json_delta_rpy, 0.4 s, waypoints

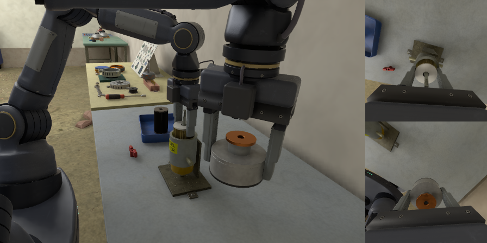R 423 -270 248, 0 0 -100, 65 -76 0, 73. L 461 36 160, 0 0 -100, 18 -98 0, 52. Base. Camera 242 -524 429, 33 86 -39, 94 -34 4

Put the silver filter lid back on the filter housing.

{"right": {"position": {"x": 0.2, "y": 0.0, "z": 1.2}, "grip": 0.56}, "left": {"position": {"x": 0.4, "y": 0.3, "z": -3.6}, "grip": 0.67}, "base": {"forward": 0.1, "left": -0.1, "turn_left": 0.0}}
